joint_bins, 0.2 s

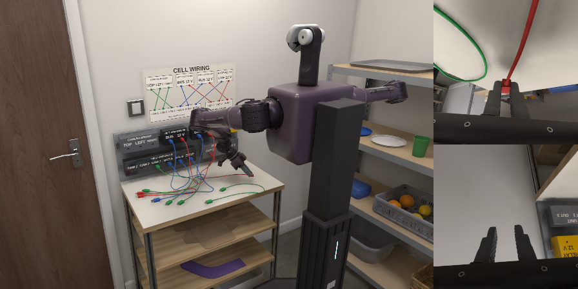R joints 78 102 -100 126 -19 -15 89, 486 -365 212, 75 15 -65, -19 98 0, 26. L joints 77 18 -112 70 -50 37 17, 430 -18 46, -43 -51 -74, 76 -65 0, 12. Torso joints 787. Base. Camera -778 851 792, 81 -45 -36, -49 -87 -2

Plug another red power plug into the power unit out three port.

128 128 128 128 128 128 128 59 129 139 138 140 127 119 142 0 128 128 128 128
